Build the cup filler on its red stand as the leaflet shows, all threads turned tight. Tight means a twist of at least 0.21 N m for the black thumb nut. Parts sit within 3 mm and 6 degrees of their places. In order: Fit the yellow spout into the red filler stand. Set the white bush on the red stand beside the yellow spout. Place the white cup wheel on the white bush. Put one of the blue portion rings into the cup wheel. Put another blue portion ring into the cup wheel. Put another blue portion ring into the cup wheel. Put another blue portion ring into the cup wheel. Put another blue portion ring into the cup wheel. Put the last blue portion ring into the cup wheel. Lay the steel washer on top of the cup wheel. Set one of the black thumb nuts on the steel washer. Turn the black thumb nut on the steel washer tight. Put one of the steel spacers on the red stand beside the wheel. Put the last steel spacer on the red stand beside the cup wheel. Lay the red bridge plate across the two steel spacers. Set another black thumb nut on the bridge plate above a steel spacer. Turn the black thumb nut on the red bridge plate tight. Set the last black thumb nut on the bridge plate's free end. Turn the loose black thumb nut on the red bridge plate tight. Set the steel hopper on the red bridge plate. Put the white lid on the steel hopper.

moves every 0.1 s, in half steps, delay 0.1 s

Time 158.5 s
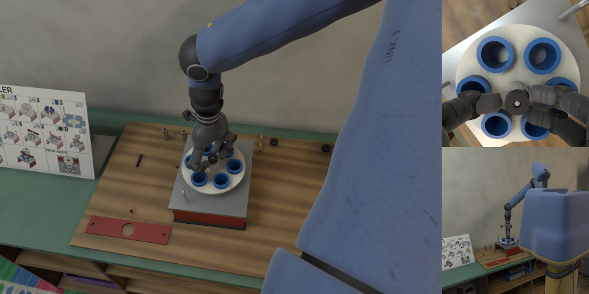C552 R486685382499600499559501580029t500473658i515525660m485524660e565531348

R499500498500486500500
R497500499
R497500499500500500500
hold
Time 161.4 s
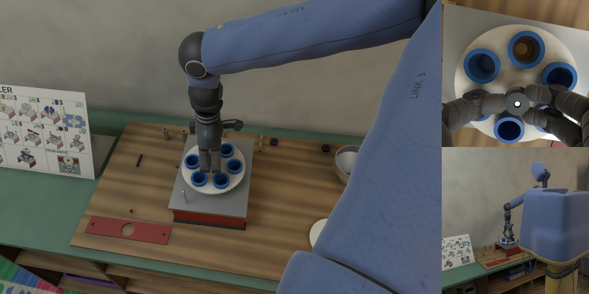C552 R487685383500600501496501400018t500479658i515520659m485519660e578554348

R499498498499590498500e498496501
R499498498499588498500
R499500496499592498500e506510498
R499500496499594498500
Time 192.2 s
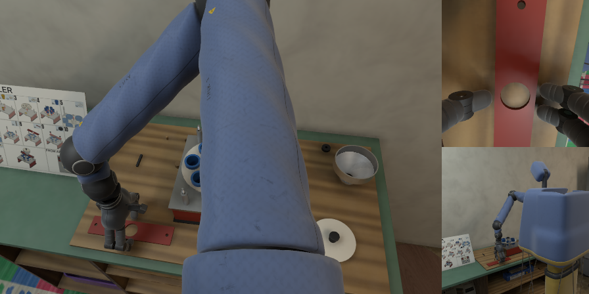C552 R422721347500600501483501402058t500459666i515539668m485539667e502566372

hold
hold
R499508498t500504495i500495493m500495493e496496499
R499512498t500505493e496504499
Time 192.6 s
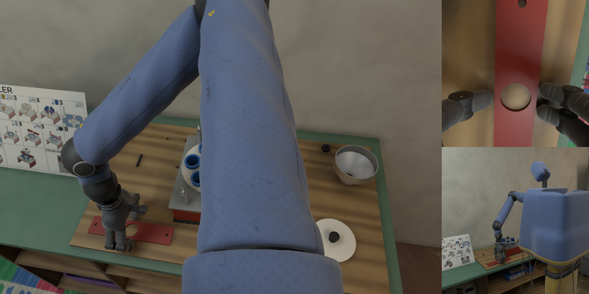C552 R422722347500600501483501402057t500459666i515539667m485539667e502567372

R499512496i500495494m500496494
R497508499t500503497i500501500m500501500
R497506499t500502501i500499500m500499500
R499504498t500500505i500498500m500498500
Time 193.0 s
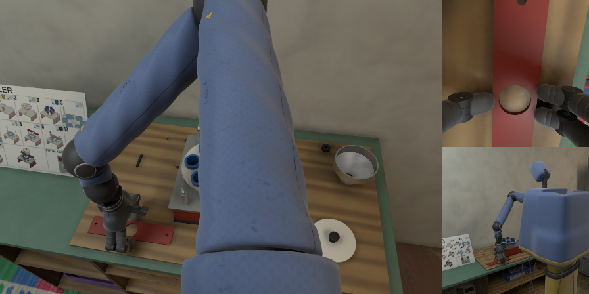C552 R422724347500600501483501402049t500464659i515535661m485535661e501568372

Rt500501503i500496498m500496498
Rt500502501
hold
Rt500503498m500497499
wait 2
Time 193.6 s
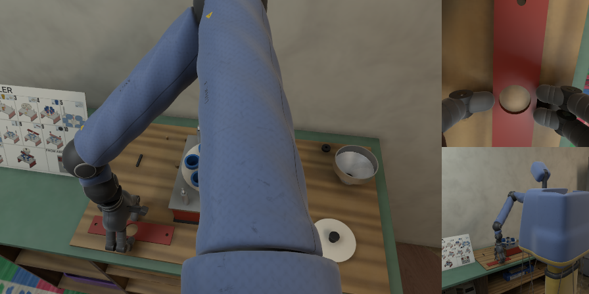C552 R422723347499600501483501402048t500463661i515533659m485533659e501568372

R499504498
R497502499
R497500499
hold
R499500498
R499498498
hold
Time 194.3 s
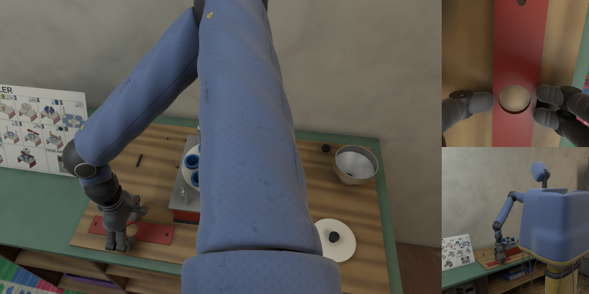C552 R422723347499600501483501402047t500464660i515533660m485533660e501567372

R497498499t500504499i500497500m500497500
R497496499
Rt500505498i500496500m500496500
R499494498t500506497m500495499
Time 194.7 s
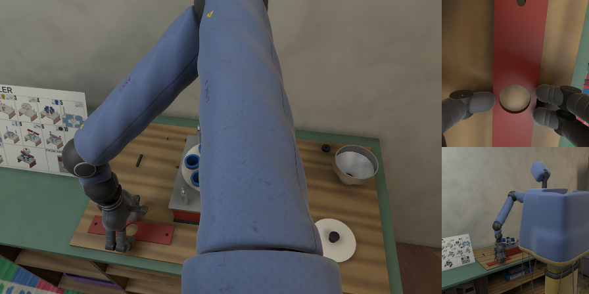C552 R422723347499600501483501402047t500464661i515533660m485533660e502567372

R499490496i500495499
R497486499t500507496i500494498m500494498
R497484499
R499476498t500508496i500493498m500493498
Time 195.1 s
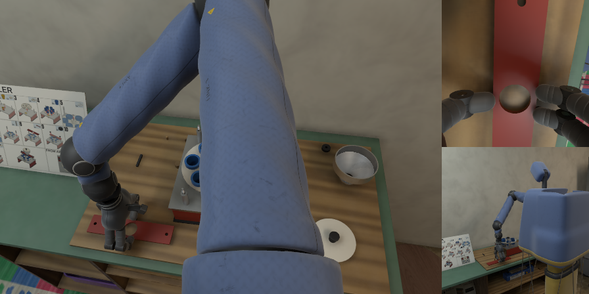C552 R422721347499600501483501402046t500464660i515533661m485533661e502566372

R499472496
R497480499
R497494499t500510496i500492497m500492497
hold
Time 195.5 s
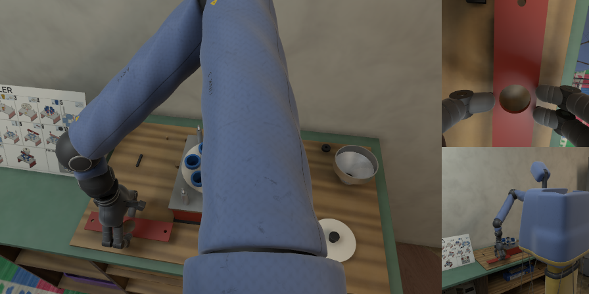C552 R423716347499600501483501402046t500464660i515533661m485533661e503562371

Ri500491497m500491497
R497498499t500511495
R497484499i500490496m500490496e501482497
R499470498t500512494e503468495
R499452498
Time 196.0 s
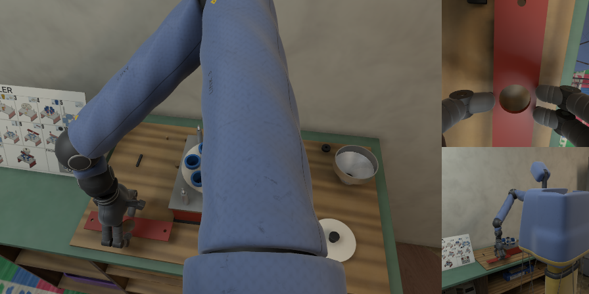C552 R422714347499600501483501402046t500464660i515533661m485533661e503560371

R499438496t500513494i500489496m500489496
R497424499
R500416500499498498500t500514494i500488496m500488496e518430484
R506410506499488498500e522420478
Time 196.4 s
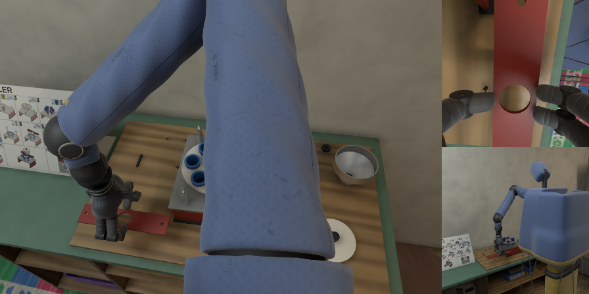C552 R423701347499600501483501402046t500464660i515533661m485533661e506550369

R516412511499474498500t500515493i500487495m500487495e534418474
R532422525500458500500e554424472
R548436537498446501500t500516493m500486495e563432469
R562456547497442499500
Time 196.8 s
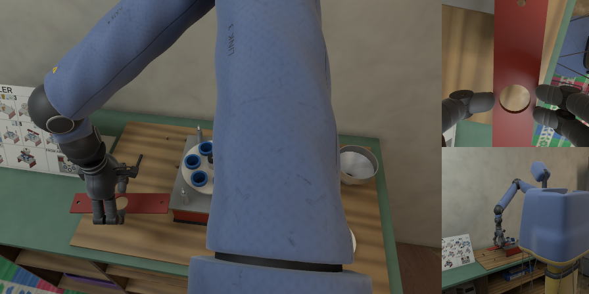C552 R427682350500600502502502400046t500464660i515533661m485533661e513533364

R568472553499440498500
R571488555499440498500
R573498556499440498500e558478479
R573502556500442500500e554480478
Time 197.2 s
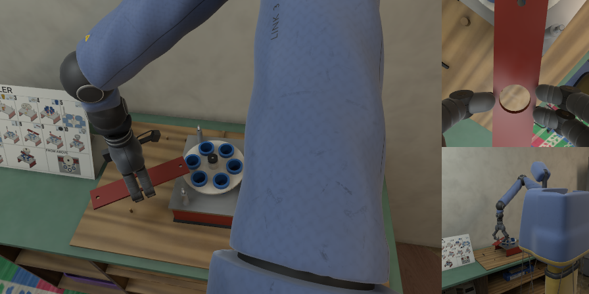C552 R441675362500600501545500411046t500464660i515533661m485533661e528524358

R573504556500440500500e566504485
R572506552500440500500e579530491
R570506553502440499500e584548493
R559504546502440499500e560532491
